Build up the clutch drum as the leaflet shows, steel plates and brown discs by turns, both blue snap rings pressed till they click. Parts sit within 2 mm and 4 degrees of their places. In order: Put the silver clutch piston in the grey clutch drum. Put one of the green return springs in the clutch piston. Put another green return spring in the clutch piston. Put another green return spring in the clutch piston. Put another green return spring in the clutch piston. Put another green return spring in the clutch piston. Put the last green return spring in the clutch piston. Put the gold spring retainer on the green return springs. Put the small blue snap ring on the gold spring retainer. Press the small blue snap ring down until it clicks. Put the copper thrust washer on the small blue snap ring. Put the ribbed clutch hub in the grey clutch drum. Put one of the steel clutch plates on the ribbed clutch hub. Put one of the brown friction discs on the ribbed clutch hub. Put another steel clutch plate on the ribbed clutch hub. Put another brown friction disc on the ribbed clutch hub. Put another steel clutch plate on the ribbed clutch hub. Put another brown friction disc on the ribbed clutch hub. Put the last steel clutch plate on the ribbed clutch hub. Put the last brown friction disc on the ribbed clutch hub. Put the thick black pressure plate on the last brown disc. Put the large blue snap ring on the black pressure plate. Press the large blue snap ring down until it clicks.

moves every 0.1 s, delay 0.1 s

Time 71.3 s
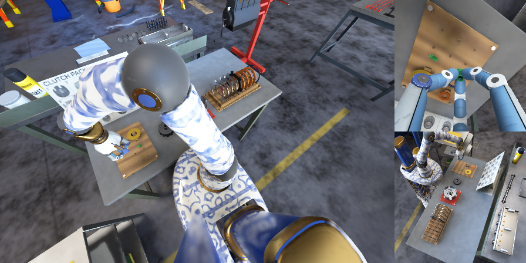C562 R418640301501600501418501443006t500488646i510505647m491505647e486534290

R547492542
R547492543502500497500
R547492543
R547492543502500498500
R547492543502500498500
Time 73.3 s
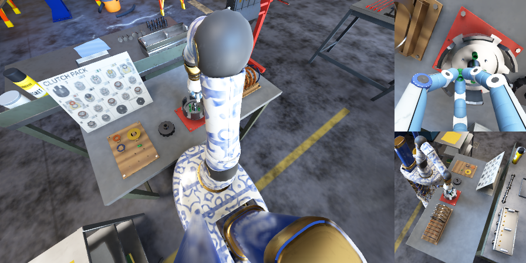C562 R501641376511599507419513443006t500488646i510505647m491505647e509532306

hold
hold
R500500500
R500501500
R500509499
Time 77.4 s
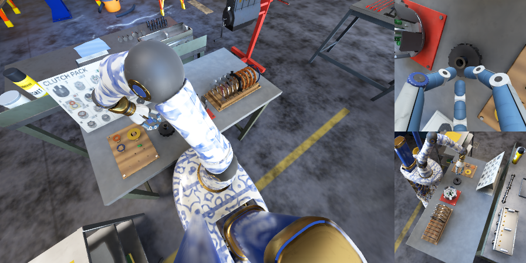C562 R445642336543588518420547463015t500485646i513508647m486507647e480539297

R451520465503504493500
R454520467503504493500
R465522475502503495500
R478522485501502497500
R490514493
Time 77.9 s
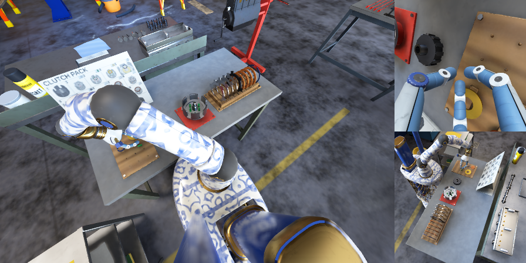C562 R422653319556580520425560472015t500485646i513508647m486507647e455559294

R497505498
R500500500500500501500
hold
R500501501t500497501i502501500m498502500
R501508501500501500500
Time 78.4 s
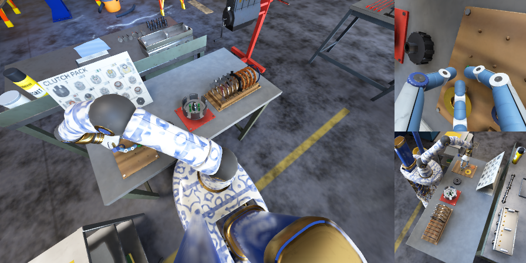C562 R419657317557580520425560473015t500485646i513508647m486507647e452563294

R502516502
R501519502500501501500t500499500
R501517501500501501500
R501513500
R500509500
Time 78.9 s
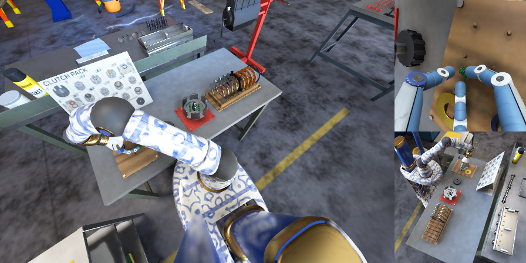C562 R419665317557580519424560474020t500482647i515509647m485509647e450566295

R500505500
hold
Ri500502500
hold
Rt500503500i497500500m502500500
Rt500505500i496499500m504499500
Rt500505500i496499500m504499500
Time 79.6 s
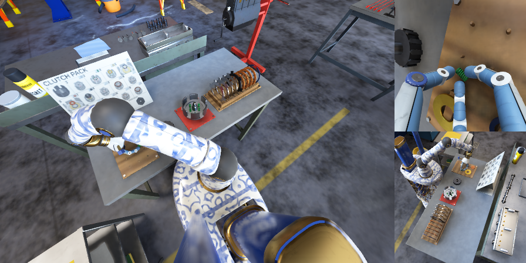C562 R419667317556580520424560474016t500483647i514507646m486507646e449567295

Rt500505500i496499500m504499500
Rt500505500i500501500m500501500
Rt500505500
Rt500505500
Rt500502499i497500499m502500499
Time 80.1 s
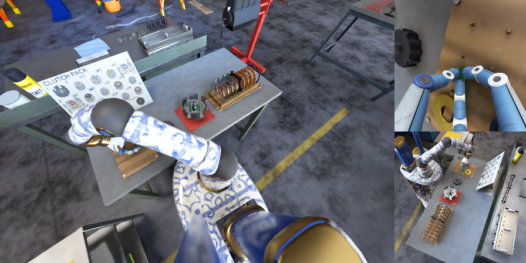C562 R419667317557580519424560474008t500491647i513506646m488506646e449568295

Rt500504497i492497497m507497497
Ri492496496m508496496
Rt500504498
Rm506499498
Ri494499498
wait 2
R500497500
R500493500
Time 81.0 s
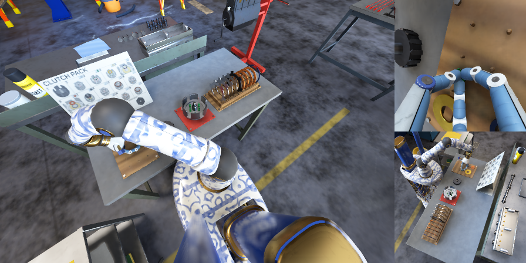C562 R419667317557580519424560474002t500493646i509504645m490504645e449568295

R501491500m505498498
R501490500t500502499
R500489500499500501500
R501489500498499502500
R502490499495499505500
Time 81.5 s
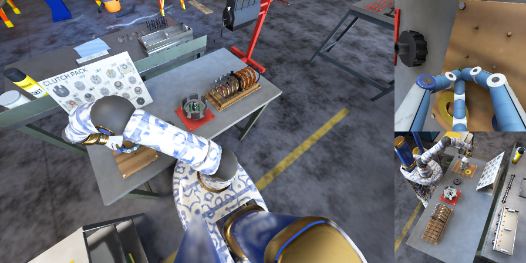C562 R420662317556581519424559474002t500494645i509504645m490504646e451565295

R503491498493498508500
R503492499491497510500
R503492498490497510500
R504491498490498510500
R504492498490498510500
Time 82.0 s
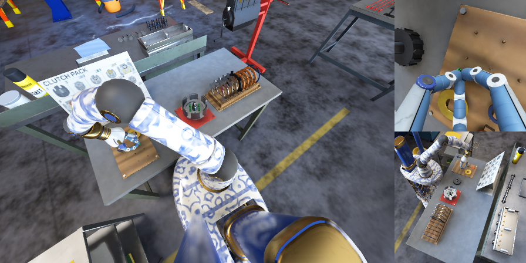C562 R420658316544589510418544464002t500494645i509504645m490504646e460555298

R504492498490497510500
R503492498490497510500
R503492498491497510500
R503492499491497510500
R504493498490497510500
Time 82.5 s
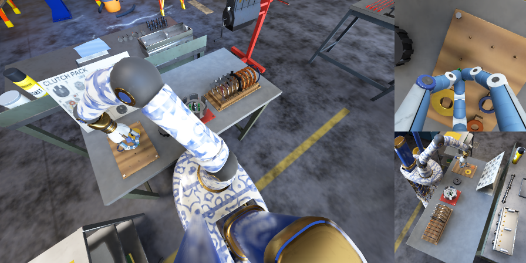C562 R422654315526596495414521454002t500494645i509504645m490504646e471547303

R504493498490498510500
R503493498490498510500
R503493499490497510500
R504495499491497511500
R504497498491498511500
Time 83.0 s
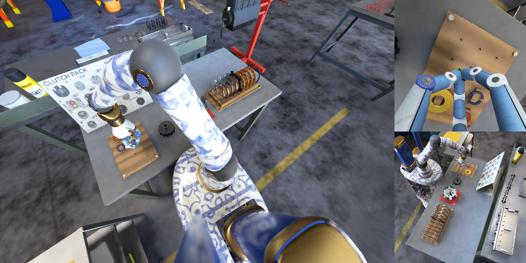C562 R423651313509597478415496448002t500494645i509504645m490504646e481542307

R504500498492498511500
R503503498492498512500
R503505498493498513500
R504506498494498513500
R504507498494498513500
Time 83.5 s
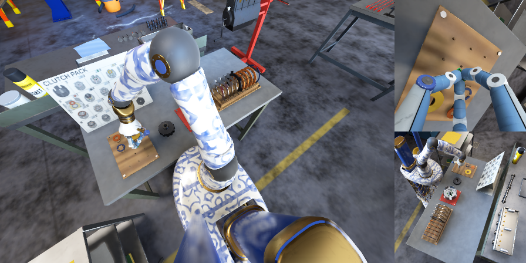C562 R424651312490593465421471447002t500494645i509504645m490504646e490540312

R504507498494498513500
R504507498494498512500
R504507498494497512500
R503507498493497513500
R503507498493498513500
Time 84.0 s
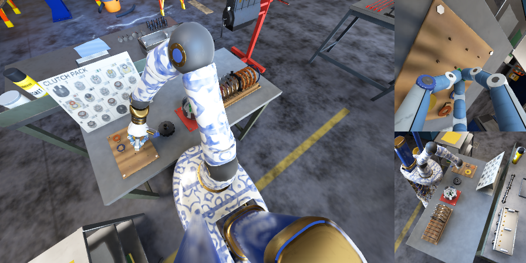C562 R426655310471584454432448448002t500494645i509504645m490504646e498542321

R504508498494498513500
R504508498494498513500
R503507499494498513500e519522529
R503507499494499513500e520524528
R503508498495499512500
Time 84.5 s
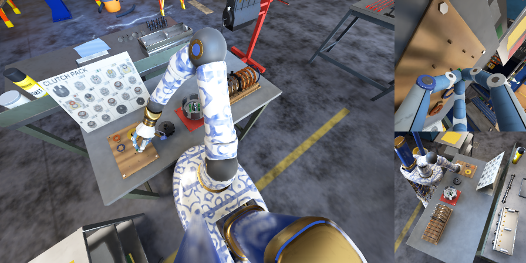C563 R427658308455569444449428453002t500494645i509504645m490504646e507551336

R503509499495498511500
R502510499497499507500
R501511500498500503500
R501510500
R500509500
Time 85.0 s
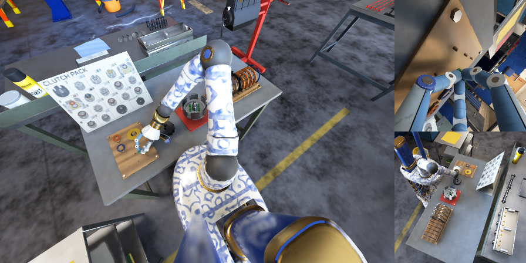C563 R428663307446557438462418457002t500494645i509504645m490504646e514564347

R500505500
R500502500
hold
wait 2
R500500500501500500500
hold
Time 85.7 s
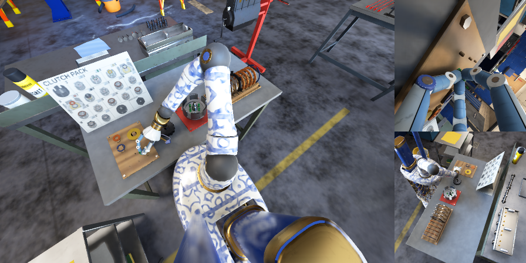C562 R428666307446557438462418457002t500494645i509504645m490504646e514566349

R500500500501500499500
hold
hold
R500500499501500500500
R500500499501500499500
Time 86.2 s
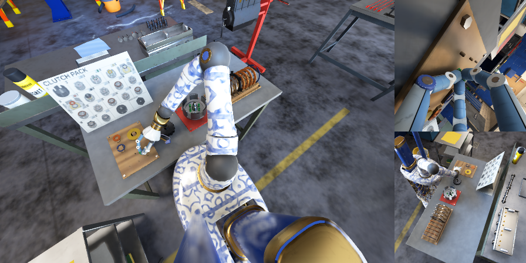C562 R428666307447559439461419456002t500494645i509504645m490504646e514565348

R500500499501500499500
hold
R500499500501500499500
hold
hold
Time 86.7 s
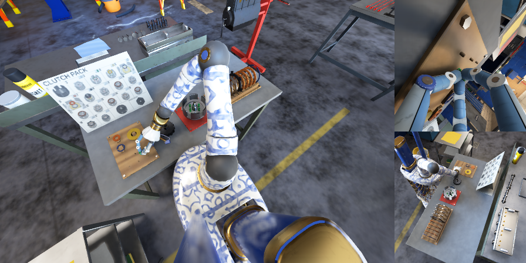C563 R428666307448561440460420455002t500494645i509504645m490504646e513564347

R500501500501500500500
R500501500501500499500
hold
R500500500501500499500
hold
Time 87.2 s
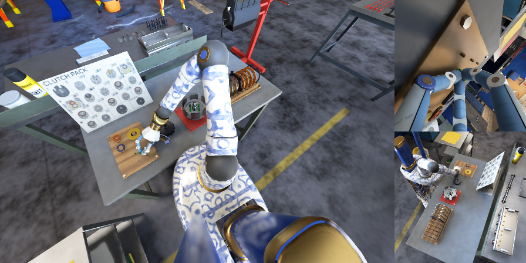C562 R428666307448562441459421454002t500494645i509504645m490504646e512563347

R500500499
R500500499501500499500
hold
hold
R500500500501500499500
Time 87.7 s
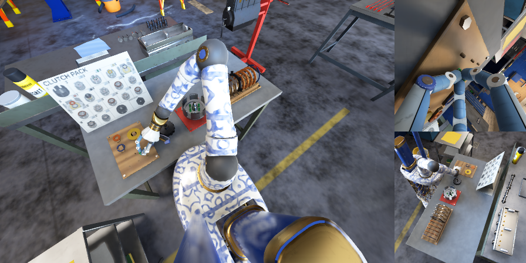C562 R428666307449563442458423453002t500494645i509504645m490504646e511562346

hold
hold
R500500500501500500500
R499500500501500499500
hold
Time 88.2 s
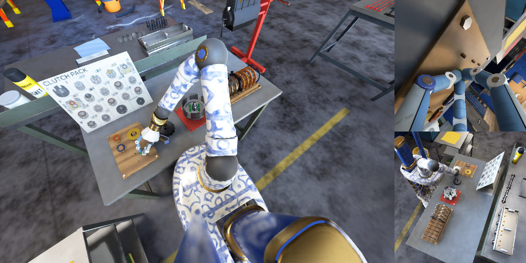C563 R428667307450565443457424451002t500494645i509504645m490504646e510561345

R500499500501500499500
hold
R500500499
hold
R500500500501500499500
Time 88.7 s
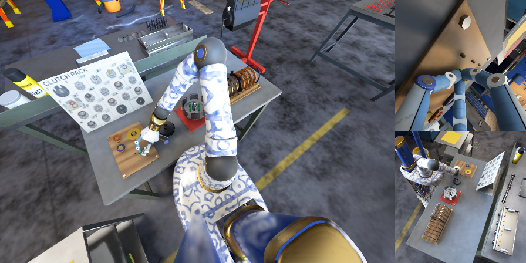C562 R428667307450566444456425451002t500494645i509504645m490504646e509560344

hold
hold
R500500500
hold
Rt500499499i497499498m503500498
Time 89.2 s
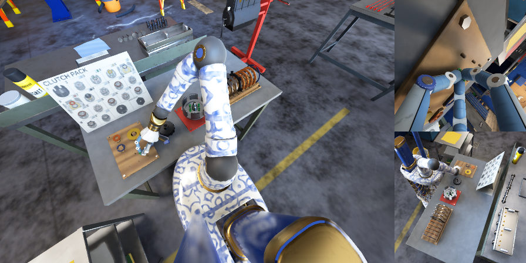C562 R428667307451567444455426450002t500494645i509505645m490504646e509559343

Rt500494501i501501500m499502500
Rt500491501i504503501m497503501
Rm497504501
Rt500495501
Rt500495502m498501501
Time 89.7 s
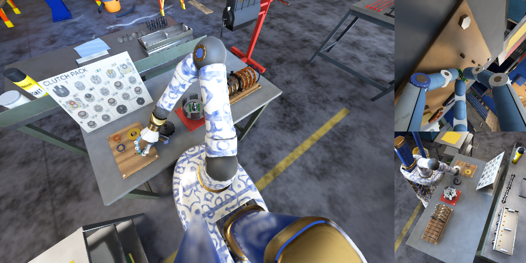C562 R428667307451567444455426450011t500488645i513507646m488507646e509559343

Rt500495502m499500500
R500499501t500494502
R502494502
R504488504t500494502
R505485504t500498501
